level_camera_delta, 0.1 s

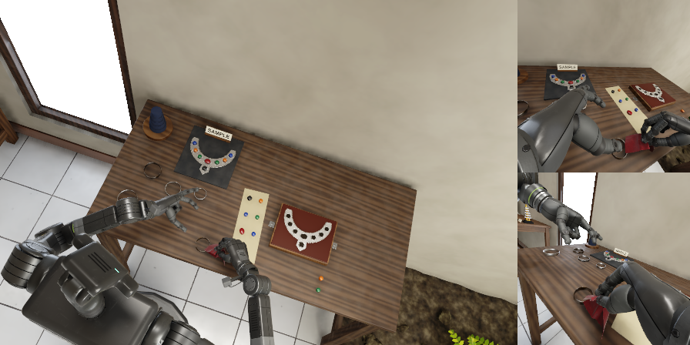R 85 1574 490, -52 81 29, -7 -37 92, 0, tips 14 39 125, 23 49 125, 6 51 124, -10 43 56, -22 42 51. L -28 1500 576, 70 65 -30, -39 -2 -92, 96, tips 21 -2 125, 21 -91 126, 4 -153 102, -10 -38 59, -21 -37 55. Base. Camera 2462, 13 88 45, 99 -14 0

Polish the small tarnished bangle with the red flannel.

R499500500500500500500t503519493i498490496m499494497r500500500l501499501 L525540469506504515500t500500500i500500500m500500500r500500500l501500500 B500500500
